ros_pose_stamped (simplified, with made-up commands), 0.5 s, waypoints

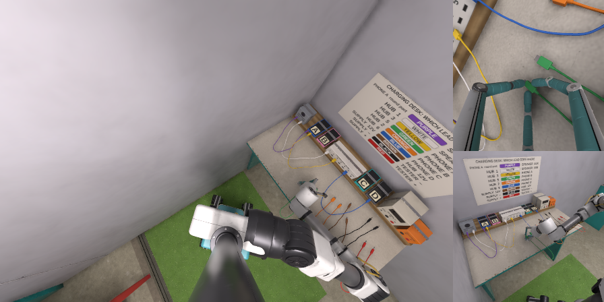R 363 -432 14, 46 -32 -83, -68 47 -56, 16, tips 0 -14 200, 13 6 199, -13 6 199. Base. Camera 26 4 1142, 35 9 -93, 24 -97 0
pose: {position: {x: 0.3633, y: -0.4319, z: 0.0144}, orientation: {x: -0.444, y: 0.847, z: -0.260, w: 0.133}}
gripper: {position: 0.0157}
thumb: {thumb_x: 0.0000, thumb_y: -0.0143, thumb_z: 0.1999}
index: {index_x: 0.0130, index_y: 0.0057, index_z: 0.1992}
middle: {middle_x: -0.0131, middle_y: 0.0058, middle_z: 0.1990}
base: {forward: 0.0000, left: 0.0000, turn_left: 0.000}

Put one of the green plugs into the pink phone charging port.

pose: {position: {x: 0.3630, y: -0.4326, z: 0.0098}, orientation: {x: -0.441, y: 0.848, z: -0.262, w: 0.134}}
gripper: {position: 0.0000}
thumb: {thumb_x: 0.0000, thumb_y: -0.0083, thumb_z: 0.1986}
index: {index_x: 0.0066, index_y: 0.0038, index_z: 0.1981}
middle: {middle_x: -0.0079, middle_y: 0.0048, middle_z: 0.1979}
base: {forward: 0.0003, left: -0.0005, turn_left: 0.000}
